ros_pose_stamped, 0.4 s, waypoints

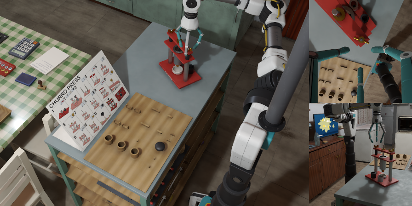R 474 -412 290, 0 0 -100, -98 20 0, 60, tips 0 -37 200, 31 18 200, -31 18 200. Base. Camera -22 767 1461, 31 -54 -78, -87 -50 0
pose: {position: {x: 0.4744, y: -0.4118, z: 0.2897}, orientation: {x: -0.632, y: 0.775, z: 0.000, w: 0.001}}
gripper: {position: 0.0600}
thumb: {thumb_x: 0.0000, thumb_y: -0.0367, thumb_z: 0.1997}
index: {index_x: 0.0315, index_y: 0.0181, index_z: 0.1996}
middle: {middle_x: -0.0314, middle_y: 0.0180, middle_z: 0.1999}
base: {forward: 0.0000, left: 0.0000, turn_left: 0.000}

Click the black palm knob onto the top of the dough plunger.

pose: {position: {x: 0.4454, y: -0.2688, z: 0.2283}, orientation: {x: -0.632, y: 0.775, z: 0.001, w: 0.001}}
gripper: {position: 0.0620}
thumb: {thumb_x: 0.0000, thumb_y: -0.0372, thumb_z: 0.1997}
index: {index_x: 0.0323, index_y: 0.0185, index_z: 0.1996}
middle: {middle_x: -0.0322, middle_y: 0.0186, middle_z: 0.1999}
base: {forward: 0.0000, left: 0.0002, turn_left: 0.000}
